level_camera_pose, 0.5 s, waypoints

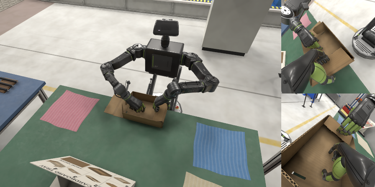R -40 1002 773, 2 100 -1, 95 -2 -31, 39, tips 14 11 118, 15 87 121, 6 44 74, -10 40 66, -22 39 59. L 134 934 734, 25 96 -9, 91 -26 -31, 53, tips 15 -13 124, 21 -82 125, 4 -80 125, -13 -80 122, -28 -81 109. Base. Camera 1014, -1 73 68, 100 2 0
R490750443502600499595498469039t500500500i500500500m500500500r500500500l500500500 L534733434525596491591474469053t500500500i500500500m500500500r500500500l500500500 B500500500

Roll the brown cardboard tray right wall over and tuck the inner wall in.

R490754444499600500595501469037t501500501i501495501r500500499 L534738434512599496594487468010t502465492i500521497m500512498r500510500l500509500 B500500501
